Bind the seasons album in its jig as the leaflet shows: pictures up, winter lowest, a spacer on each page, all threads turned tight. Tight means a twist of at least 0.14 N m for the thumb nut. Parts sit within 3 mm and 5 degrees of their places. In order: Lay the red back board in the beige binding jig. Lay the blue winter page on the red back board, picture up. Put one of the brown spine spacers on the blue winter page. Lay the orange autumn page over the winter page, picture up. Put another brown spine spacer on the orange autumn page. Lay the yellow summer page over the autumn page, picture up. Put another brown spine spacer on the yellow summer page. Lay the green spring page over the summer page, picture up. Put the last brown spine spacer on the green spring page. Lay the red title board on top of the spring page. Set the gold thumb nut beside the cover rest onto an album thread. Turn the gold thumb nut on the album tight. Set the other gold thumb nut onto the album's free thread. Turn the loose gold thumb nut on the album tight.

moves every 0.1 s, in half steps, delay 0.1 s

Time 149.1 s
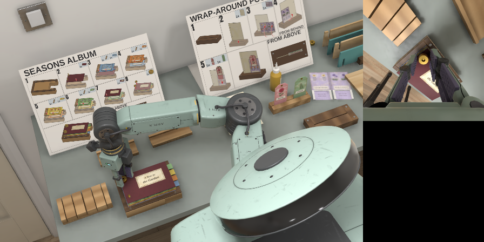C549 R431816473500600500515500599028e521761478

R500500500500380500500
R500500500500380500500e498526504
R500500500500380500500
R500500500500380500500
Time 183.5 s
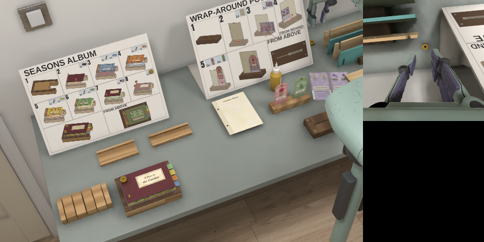C549 R600806628496600499403496474032e637763546

R496546498
R493562498
R494570497
R494566497
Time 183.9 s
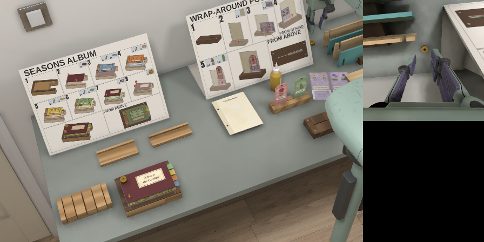C549 R599817628496600499403496474032e639769546

R496556498
R496548498
R497530500
R499518499
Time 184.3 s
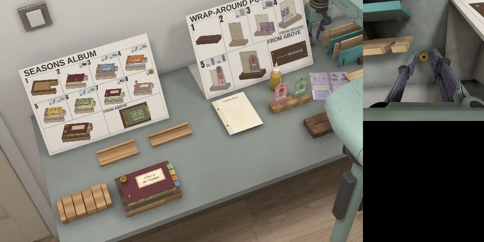C549 R599828627496600499403496474032e639774546

R500506500
R500502500
hold
R500500500500500500480
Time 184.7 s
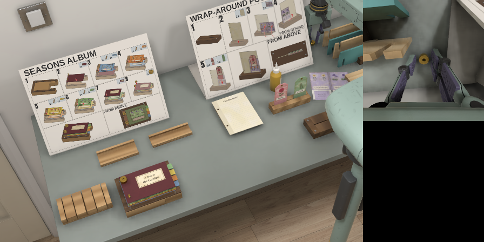C549 R598830627496600499403496474032e640774546

hold
hold
hold
hold
